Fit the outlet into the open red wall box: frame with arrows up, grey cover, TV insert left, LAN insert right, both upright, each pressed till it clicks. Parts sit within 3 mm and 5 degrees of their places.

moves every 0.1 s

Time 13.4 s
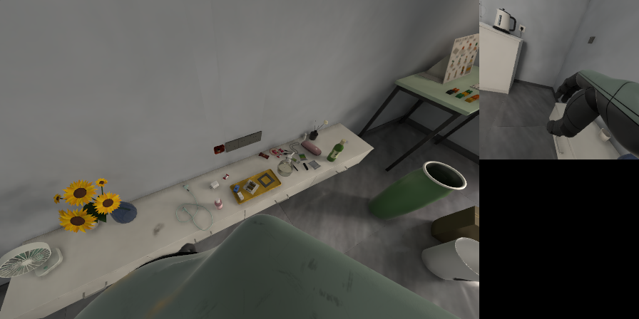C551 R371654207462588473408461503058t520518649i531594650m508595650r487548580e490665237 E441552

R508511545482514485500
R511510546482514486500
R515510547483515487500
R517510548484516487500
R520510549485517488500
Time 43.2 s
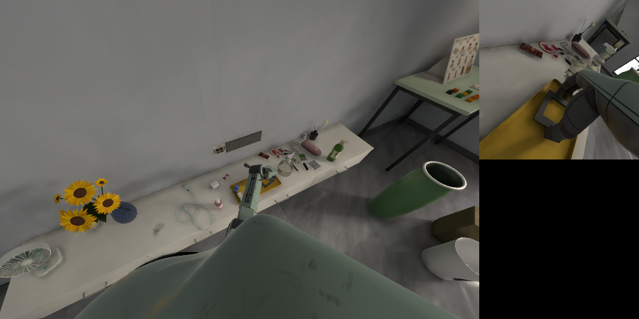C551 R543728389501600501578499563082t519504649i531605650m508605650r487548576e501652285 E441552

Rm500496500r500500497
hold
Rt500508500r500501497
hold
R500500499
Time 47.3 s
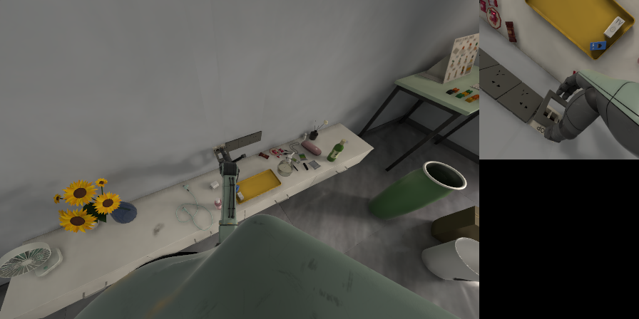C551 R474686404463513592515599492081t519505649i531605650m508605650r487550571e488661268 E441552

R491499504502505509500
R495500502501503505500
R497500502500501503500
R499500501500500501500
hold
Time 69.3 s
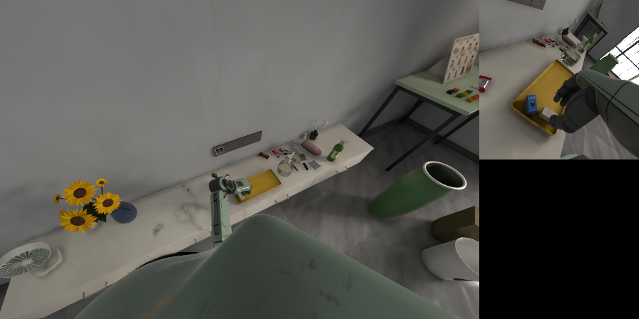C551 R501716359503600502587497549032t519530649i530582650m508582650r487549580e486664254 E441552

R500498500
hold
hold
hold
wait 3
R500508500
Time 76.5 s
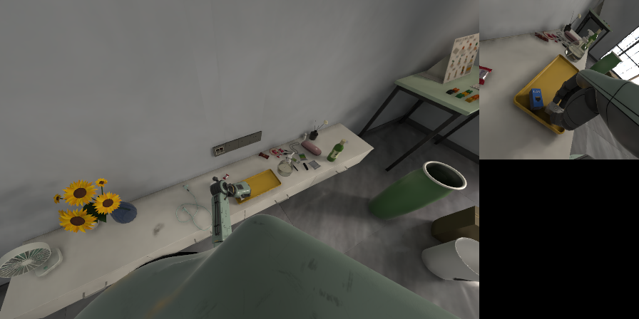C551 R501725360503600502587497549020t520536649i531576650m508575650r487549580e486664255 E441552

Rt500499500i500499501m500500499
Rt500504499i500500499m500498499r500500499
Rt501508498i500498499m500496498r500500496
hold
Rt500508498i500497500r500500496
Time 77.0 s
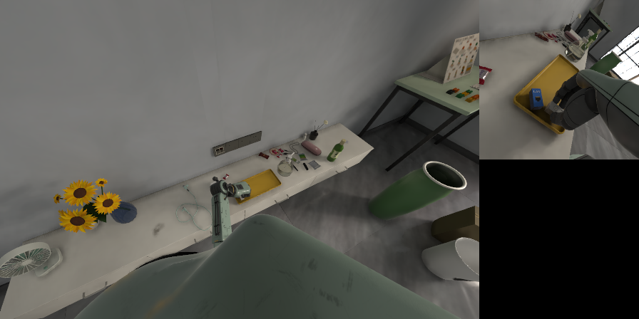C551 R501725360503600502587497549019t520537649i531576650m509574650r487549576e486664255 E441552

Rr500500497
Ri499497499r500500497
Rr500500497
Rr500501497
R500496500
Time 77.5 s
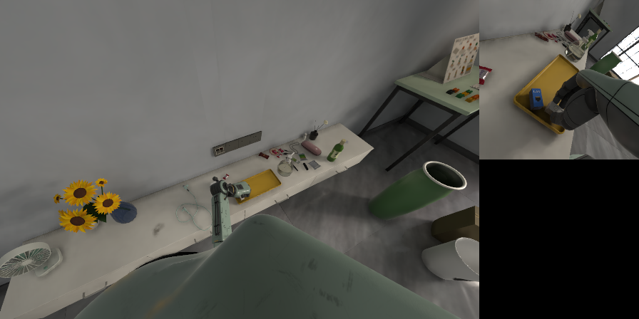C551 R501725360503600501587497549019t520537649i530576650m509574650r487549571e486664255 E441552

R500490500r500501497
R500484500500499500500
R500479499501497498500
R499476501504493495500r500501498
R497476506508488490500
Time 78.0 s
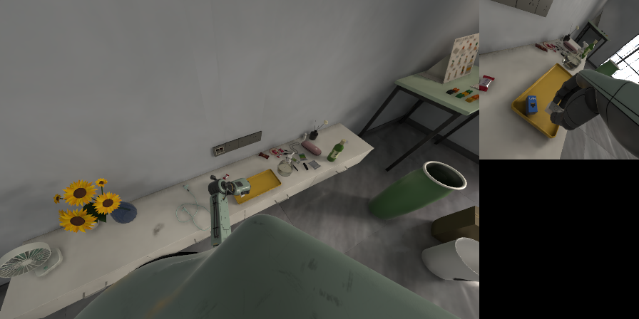C551 R501714360508599507582490556019t520537649i530576650m509574650r487550568e486664252 E441552

R496478510511484486500
R494479513512481485500
R493480515511480485500
R493480516511480485500
R493480517512480484500
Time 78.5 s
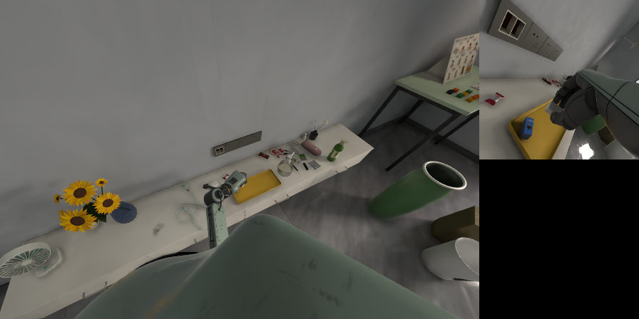C551 R498702369528590533551457575019t520537649i530576650m509574650r487551567e487665242 E441552

R494481516512479484500
R494481516511479485500
R494481516511479485500
R493482516511479484500
R492484515510479484500
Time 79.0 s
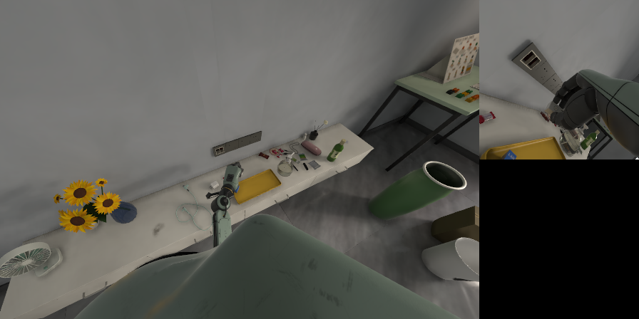C551 R495691380534571562503434575019t520537649i530576650m509574650r487551567e488665235 E441552

R492484515510479484500
R492484514511480485500
R492483514511480485500
R492483513511480484500
R493483512511481483500
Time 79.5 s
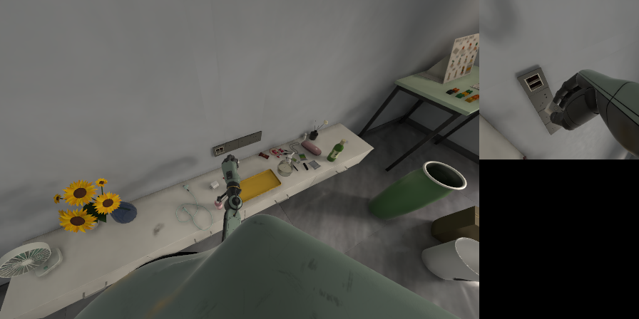C551 R490682387526549583461427556019t520537649i530576650m509574650r487551567e488665238 E441552

R492485510511482483500
R492486509512482482500
R491488508512483482500
R491489508511483482500
R490491508510483481500
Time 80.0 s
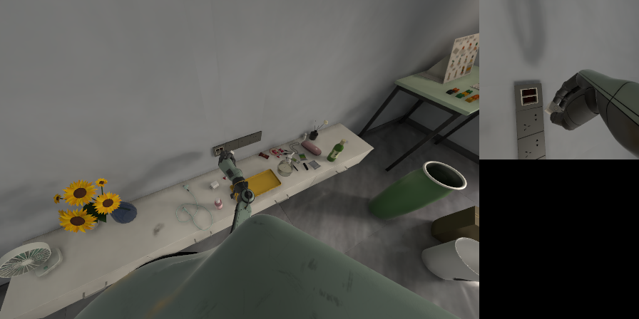C551 R484672393506521598421441518019t520537649i530576650m509574650r487551567e490665248 E441552

R490492509511483481500
R490492509511482482500
R491492509511482483500
R493492509511482483500
R493492509511482484500
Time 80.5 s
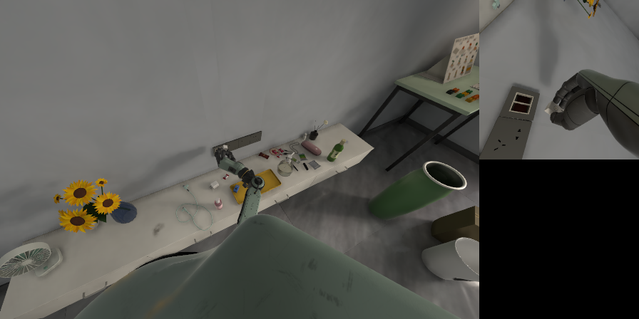C551 R478668397481503598407468482019t520537649i530576650m509574650r487551567e496661265 E441552

R494491510512481484500
R494491510511481484500
R494491510510483486500
R495493509508485488500
R496494508506488491500
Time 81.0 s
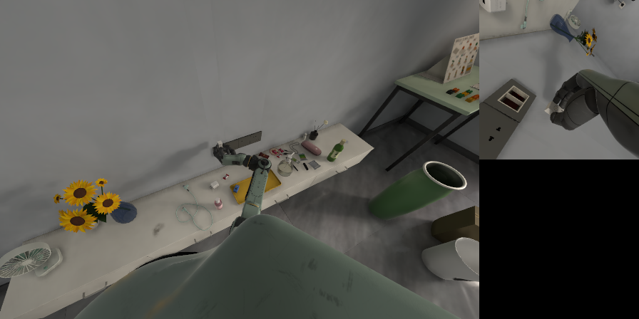C551 R473662401447492585415503448019t520537649i530576650m509574650r487551567e503651286 E441552

R497496505504492494500
R498498502
hold
hold
hold
R500502501
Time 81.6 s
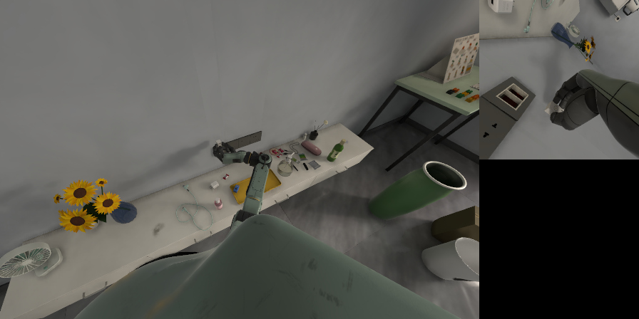C551 R472662402443492582418507444019t520537649i530576650m509574650r487551567e505648291 E441552

R500507500e500507500
R500515500e500516500
R500522500e500521500
R500526500e500521501
R500525500e500521500
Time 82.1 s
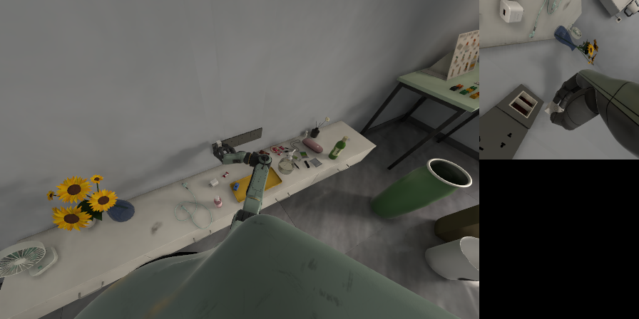C551 R472663402443492582418507444019t520537649i530576650m509574650r487551567e505648291 E441552

R500520500e500521500
R500519500e500521500
R500521500e500521500
R500521500e500521500
R500519500e500521499
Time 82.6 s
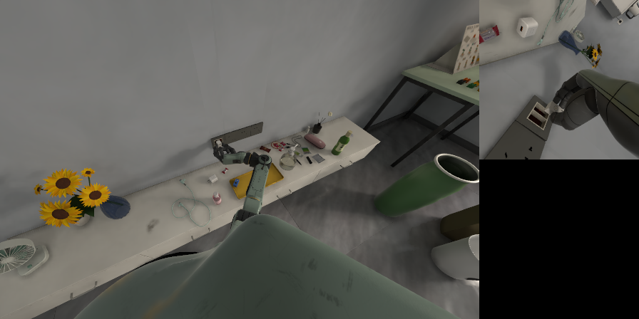C551 R472664402443492582418507444019t520537649i530576650m509574650r487551567e505649291 E441552

R500513500e500521499
R500506500e500513499
hold
hold
hold
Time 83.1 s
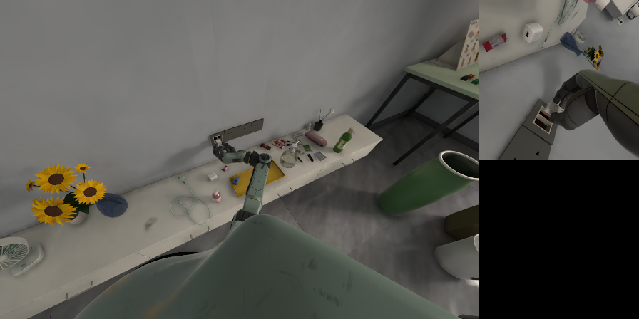C551 R472661402443492582418507444019t520537649i530576650m509574650r487551567e505648291 E441552

hold
R496501504501500500500
R493501509
R494500510501500500500
R496500508
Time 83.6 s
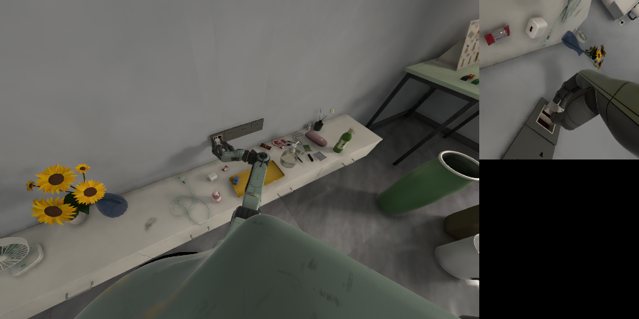C551 R470662406443491582418508444019t520537649i530576650m509574650r487551567e505646294 E441552

R497500505
R498500503
R500500503
R501501502
R501501501
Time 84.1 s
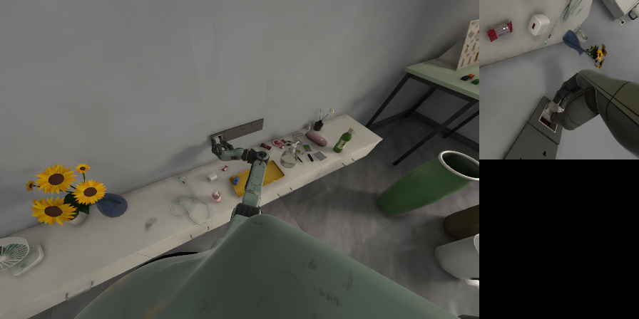C551 R469662408443491582418508444019t520537649i530576650m509574650r487551567e505645296 E441552

R501501501500501500500
R500501501499502500500
R499500501499503499500
R497500501498506498500
R496500501497507498500
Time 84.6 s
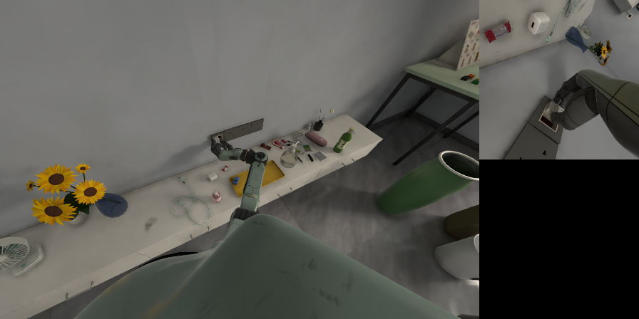C551 R469662408449494586414508449019t519538648i530576650m509575650r487551567e503647293 E441552

R496499502498506499500
R497500503
R497501505501500501500
R497501507503499502500
hold
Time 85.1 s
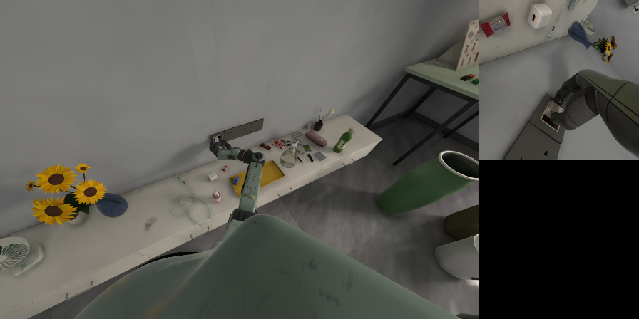C551 R467662410451492587413507451019t519538649i530576649m509575650r487551567e502648293 E441552

R499500502
hold
hold
Rt500503499i500499500m499498499
R500500501500500500500t499500500i500499500m500499500
Rt500499500i500501500m500501500
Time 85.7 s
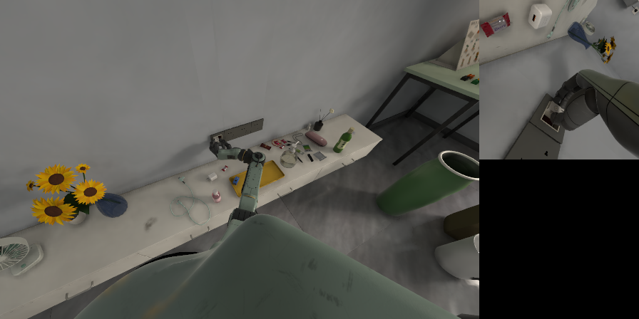C551 R467662410451493587413507451020t519537649i530576649m508575650r487551567e502648293 E441552

hold
Rt500499500i500502500m500501500
Rt500499500i500502500m500502500
Rt500497500i500505501m500504500
Ri500505501m500503500
Ri500506501
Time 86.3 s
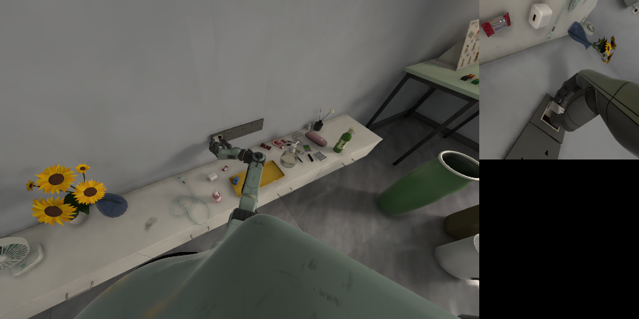C551 R467662410451493587413507451025t519534649i530577649m509579650r487551567e502648293 E441552

hold
hold
Ri501504500
hold
hold
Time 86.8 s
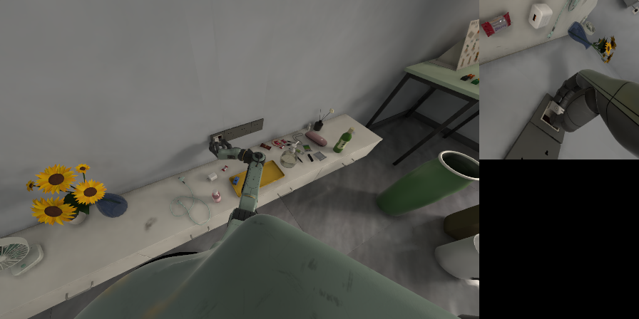C551 R467662410451493587413507451029t519533649i530582649m509579650r487551567e502648293 E441552

hold
R500500499i500502501
R501500497i500501501
R502500494i500499501r500500501
R504500492i500497500m500501500r500498506
R506500491i500497500r500497507
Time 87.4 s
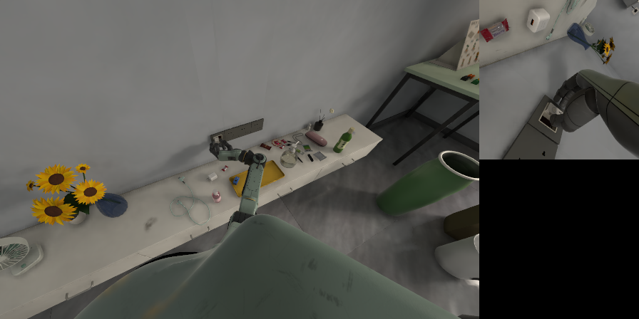C551 R469662408451493587413507451029t519533649i531582650m509580650r487549571e502649291 E441552

R507500491499501500500t501499500r500498508
R508499495495505501500r500500506
R509497500492509501500r500500505
R509497504494507501500
R508498507
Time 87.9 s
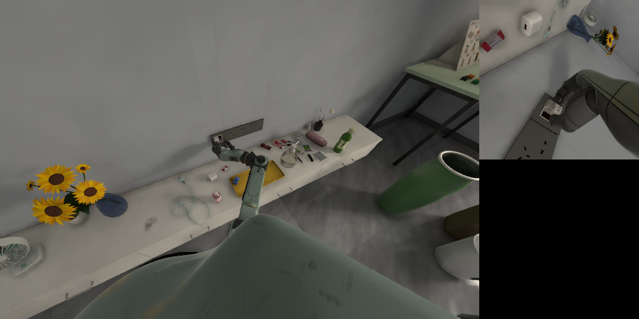C551 R474661407459500591409502459029t520532649i530580650m509580650r487548579e502653285 E441552

R503499508
R498499508
R496499508
R496500508
R496500508
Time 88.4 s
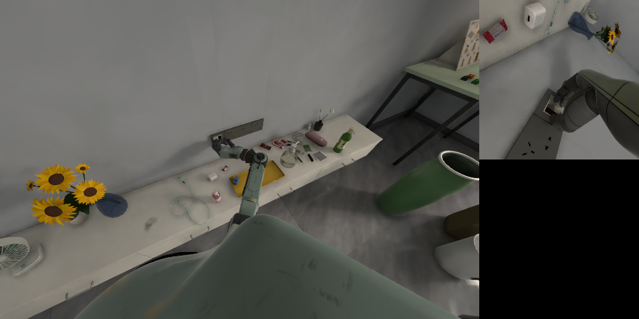C551 R473661411459500591409502459029t520532649i530580650m509580650r487548580e502650289 E441552

R496500508
R495500511
R495500513
Ri501502501m500502501
R496500512i501503501
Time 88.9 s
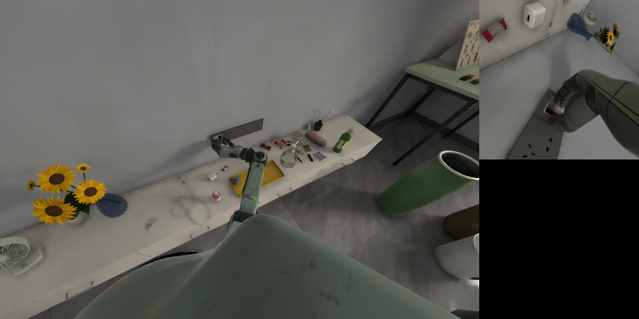C551 R472661413457500590410502457027t520532649i530578649m508578649r487548580e502649292 E441552

Rm500503501
Ri501504502
Rt500498500i501506502m500506502
R498500507
R501500502t500499500i502507502m500507502
R504500492i502506502m500506502
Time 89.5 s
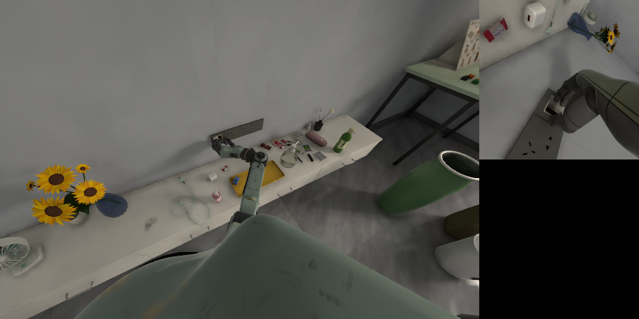C551 R473661411458500591409502458034t520530649i531583650m508584650r487548580e502649290 E441552

R507500481499502500500
R510500475493502500500i499499500m500499500
R512501475487503500500i499497499m500496499
R511505478482504500500i499497499
R511507481479505500500
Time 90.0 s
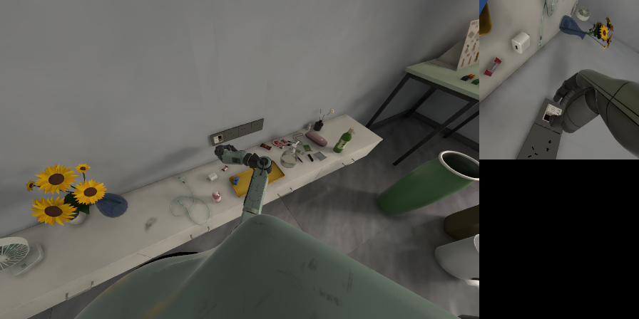C551 R478663400463517591407495463033t520531649i531583650m508582650r487548580e502655279 E441552

R511508482476506500500i500499500
R510510482475506500500
R510511483475507500500
R510512484475508500500
R509513484475509500500
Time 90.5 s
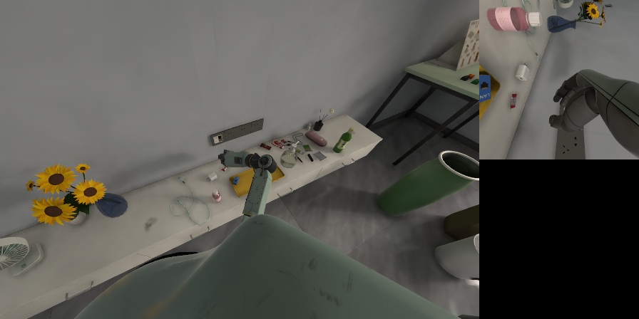C551 R485671389475561575403481484032t520531649i531582650m508582650r487548580e501657275 E441552

R508513484475509500500
R508514485475509500500
R508515486475510500500
R508516486475510499500
R508517486475510498500
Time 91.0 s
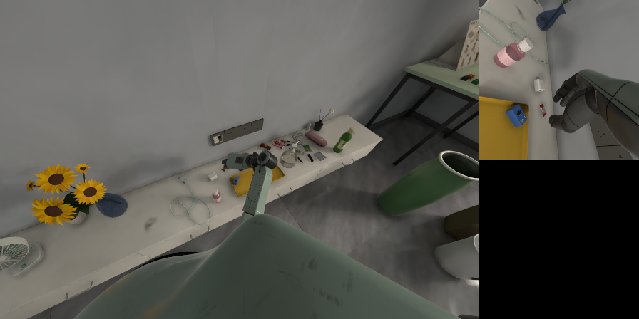C551 R490681379487590542403481512032t520531649i531582650m508582650r487548580e502656277 E441552

R507518487476511498500
R506518489477511498500
R504516491480509498500
R503513494483508499500
R503509496488506499500
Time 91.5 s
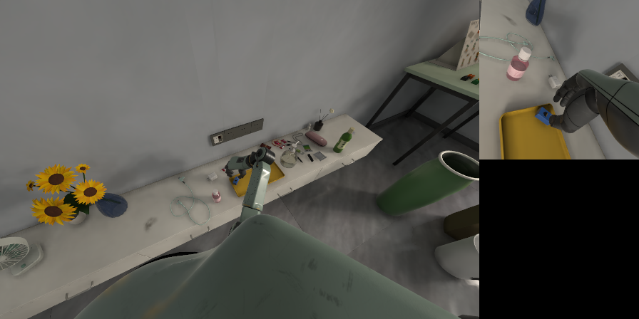C551 R493691372494600507406492534032t520531649i531582650m508582650r487548580e502654282 E441552

R502506497493504499500
R500503498496502499500
R500502499
R500501500499500500500
R500500500
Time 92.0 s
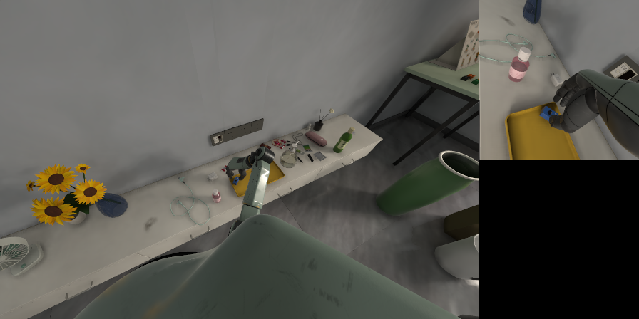C551 R494692372495600501407495537032t520531649i531582650m508582650r487548580e502653283 E441552

hold
hold
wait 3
R500506500
R500512501500501499500
R499514500
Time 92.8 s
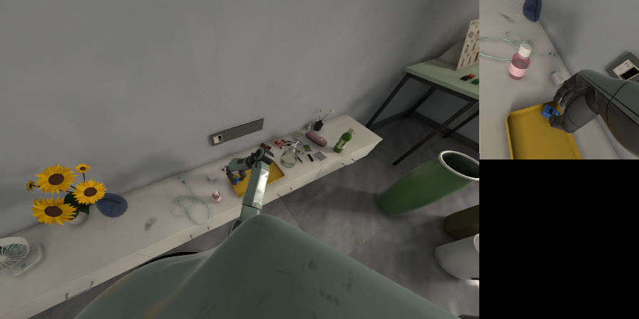C551 R494695372496600501408496538032t520531649i531582650m508582650r487548580e502653283 E441552

R499512500501500500500
R499509500
R500507501
R500505500
R500503500
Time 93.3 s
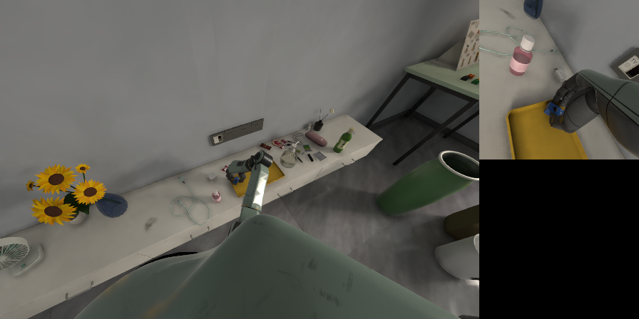C551 R493700372496600502408495538032t520531649i531582650m508582650r487548580e502654282 E441552

hold
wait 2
Rt500503500i500496500m500496500
R500499500t500505500i500494500m500495500
Ri500494500m500495500
Rt500504500i500494500m500494500
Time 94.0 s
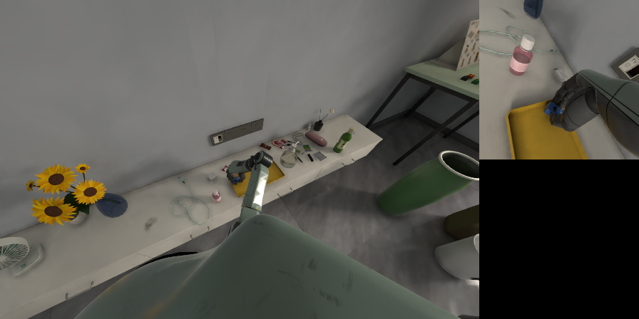C551 R493700372496600502408495538023t520535649i531576650m508577650r487548580e502654282 E441552

Rt500504500i500494500m500495500
Rt500499500i500496500m500494500
Rt500503499i499498499m500499499
Rt500508498i499497498m500498498r500501497
Rt501510497r500500496
